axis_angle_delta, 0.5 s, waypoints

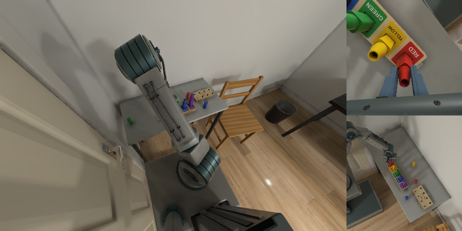R 508 25 106, 0 0 -100, -82 57 -1, 22. Base. Head -19 55. Camera -9 127 774, 54 -18 -82, -32 -95 0

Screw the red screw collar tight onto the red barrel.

position: 0.1 0.0 -0.1; rotation: 0.00 -0.01 -1.00 37.3; gripper: 1.7
base: 0.0 0.0 0.0
